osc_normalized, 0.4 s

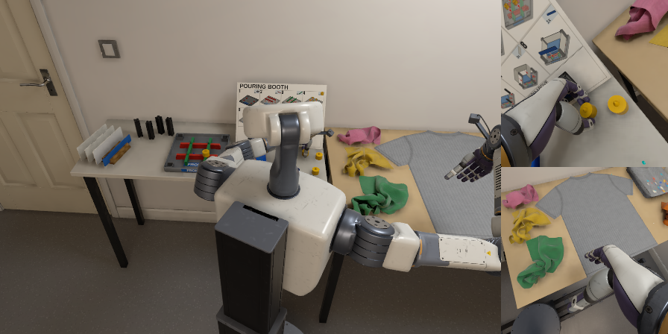R 540 -391 1075, -24 49 -84, 85 -31 -42, 96, tips 15 -12 123, 21 106 124, 4 106 125, -13 107 122, -28 104 102. L 748 185 818, 0 0 -100, -91 -41 0, 35, tips 15 -21 125, 24 -70 126, 7 -71 125, -10 -40 66, -22 -39 59. Base. Camera -534 -234 1846, 67 37 -65, 48 -88 -1

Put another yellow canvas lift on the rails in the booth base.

[0.000, 0.000, 0.000, 0.000, 0.000, 0.000, -1.00, 0.000, 0.000, 0.000, 0.000, 0.000, 0.000, 0.000, 0.000, 0.000, 0.000, 0.000, 0.000, 0.000, 0.000, 0.000, 0.000, 0.000, 0.000, 0.000, 0.000, 0.000, 0.51, 0.000, -0.008, 0.001, 0.001, 0.017, 0.001, 0.000, 0.038, 0.000, 0.000, 0.000, 0.000, 0.000, 0.000, 0.000, 0.000, 0.000, 0.000]
